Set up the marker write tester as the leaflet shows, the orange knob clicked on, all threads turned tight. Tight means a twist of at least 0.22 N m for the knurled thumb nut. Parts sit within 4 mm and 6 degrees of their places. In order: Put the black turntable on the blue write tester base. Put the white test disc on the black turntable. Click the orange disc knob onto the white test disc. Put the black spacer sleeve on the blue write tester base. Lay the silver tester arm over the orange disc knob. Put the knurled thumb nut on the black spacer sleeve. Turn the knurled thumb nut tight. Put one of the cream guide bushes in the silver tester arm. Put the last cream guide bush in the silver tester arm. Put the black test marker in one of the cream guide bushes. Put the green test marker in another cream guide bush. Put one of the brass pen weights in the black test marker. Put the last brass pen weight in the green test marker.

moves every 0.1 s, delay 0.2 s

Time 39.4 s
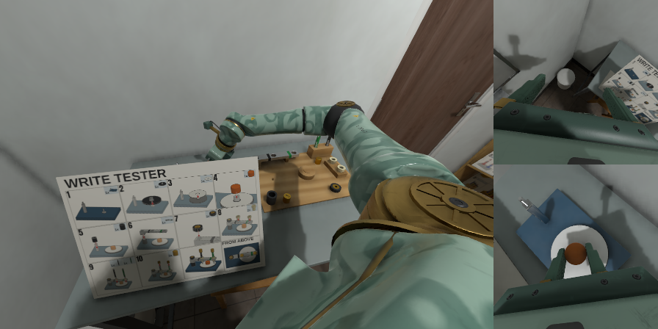C541 R466606375452585520536499593037e561545347 L383523213460573556578495562110e425516121 E457541

R500505500
R500505500
R500505500
R500506499
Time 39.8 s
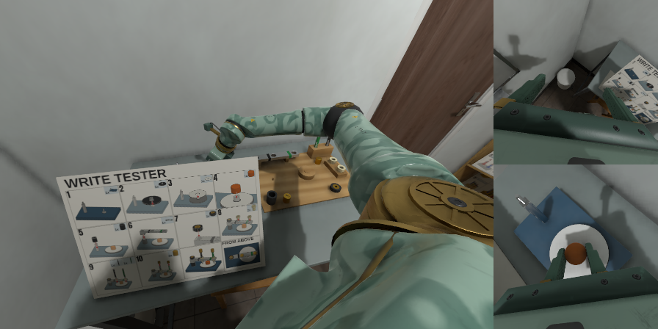C541 R466608375452585520536499593037e561546347 L383523213460573556578495562110e424516121 E457541

R500506499
R500506499
R500505500
R500505500
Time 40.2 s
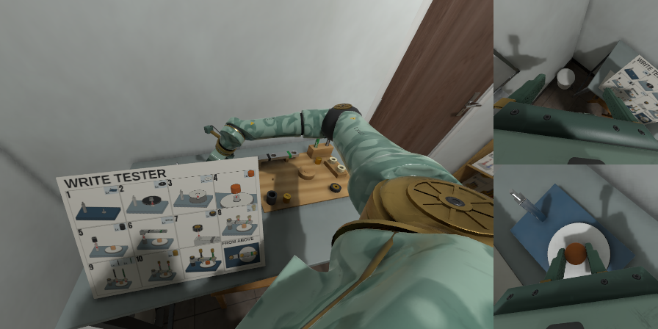C541 R466610375452585520536499593037e560547347 L383523213460573556578495562110e424516121 E457541

R500505499
R500505499
R500506499
R500509499
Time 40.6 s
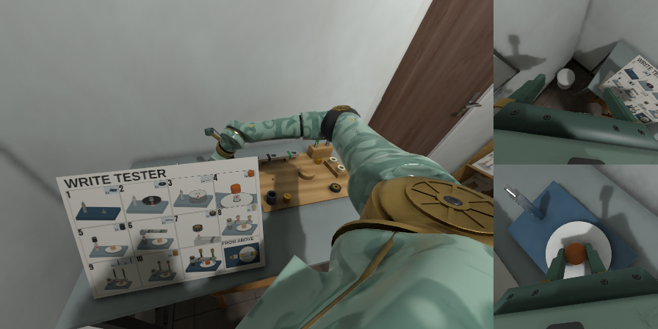C541 R466612375451585520536499593037e560548347 L383523213460572556578495562110e424516121 E457541

R500511500
R500513500
R500515499
R500517499
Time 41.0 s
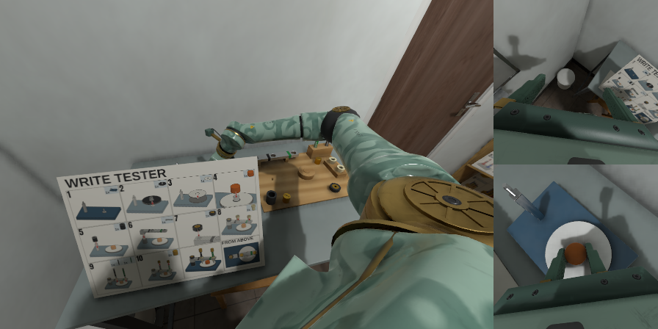C541 R466613376451585520536499593037e560548347 L383523214460572556578495562110e424516122 E457541

hold
R499501502500500499500
hold
R499501501500500500500
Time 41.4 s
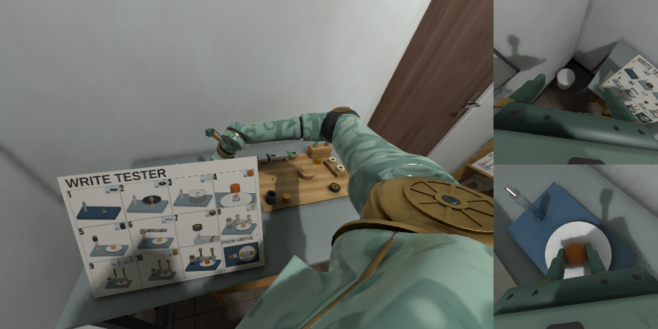C541 R466613376450584521536498593037e560549348 L383523214460572556578495562110e424516122 E457541

R499501501
hold
R499500501
R499498501
R499497501
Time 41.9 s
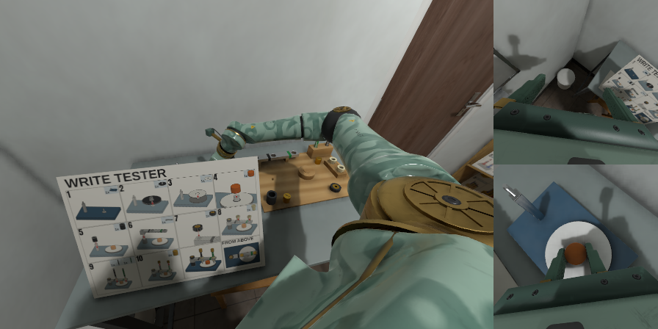C541 R466613376450584520536499593037e561548347 L383523213460572556578495562110e424516121 E457541

R499496501 L500500500
hold
hold
hold
R499499501
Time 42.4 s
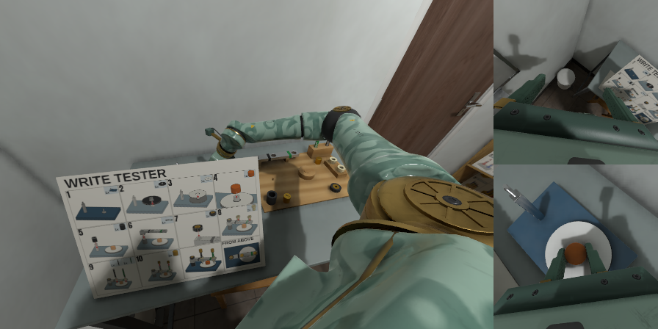C541 R466612376451585520536499593037e561548347 L383523213460572556578495562110e424516121 E457541

R499500501500500500518
hold
hold
hold
R501497500
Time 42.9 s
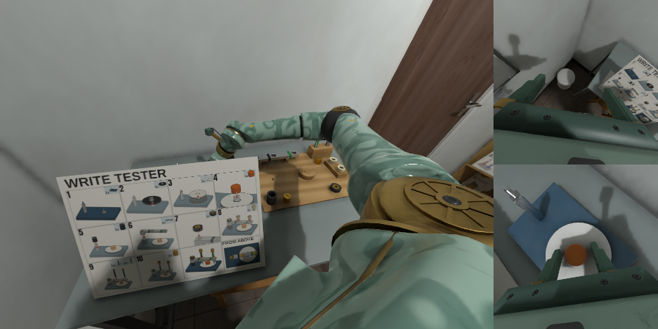C541 R466612376451585520536499593055e560548347 L383523213460573556578495562110e425516121 E457541

R501487500
R502476500500500500505
R512472498
R525476495
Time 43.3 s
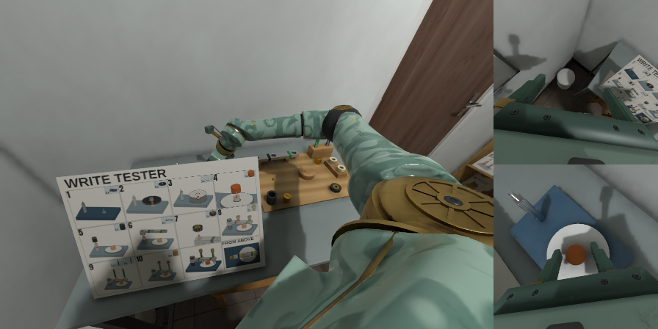C541 R466609376451585520536499593055e561547347 L383523213460573556578495562110e425516121 E457541

R540487493
R549499491
R553505488
R552506483
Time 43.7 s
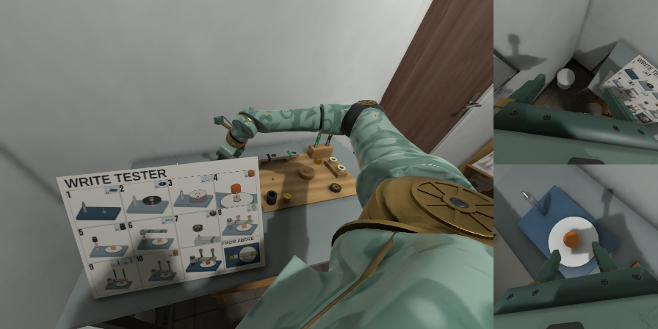C541 R478601374451584521537499593060e571544344 L383523213460573556578495562110e425516121 E457541

R550506478
R548506473
R545506469
R542506465
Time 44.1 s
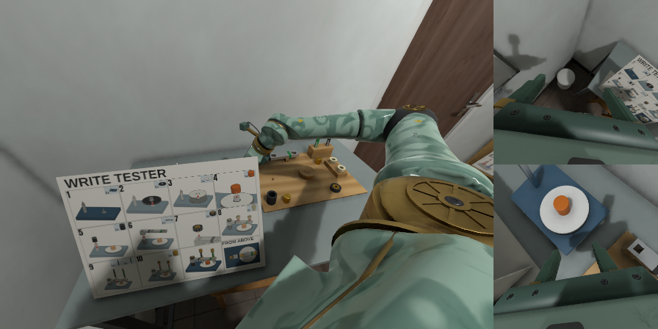C541 R499603366450584521537499593060e591543334 L383523213460572556579495562110e424516121 E457541

R539506462e534495463
R535506461
R527504466499499500500
R520504475
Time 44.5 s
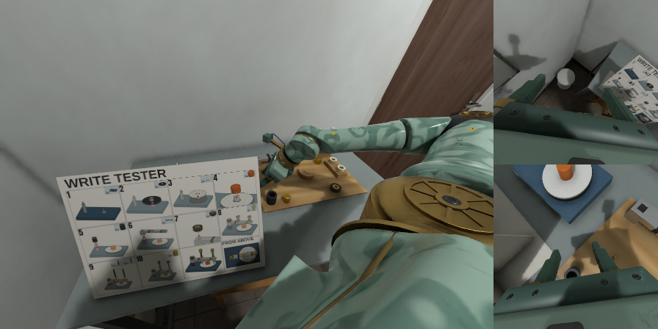C541 R514605354451585521537499593060e606540319 L383523214460573556578495562110e424516121 E457541

R510502487
R503501495499500500500
hold
hold
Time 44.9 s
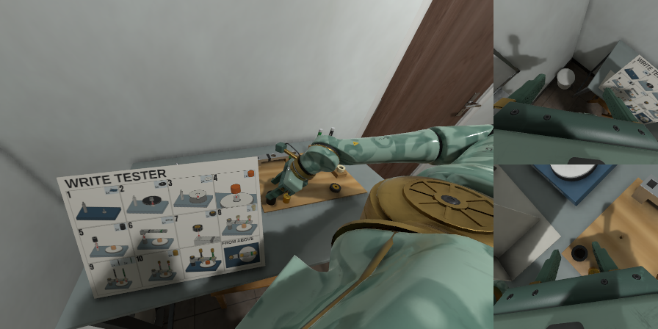C541 R522606343450585520536499593060e614538309 L383523214460572556578495562110e424516121 E457541

R501512502
R501523504
R501528504
R500525502
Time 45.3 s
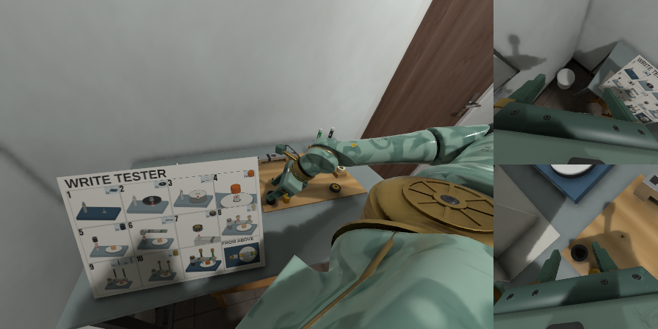C541 R522610344450585519536500593060e613538309 L383523214460572556578495562110e424516121 E457541

R500515500
hold
R501500499
hold
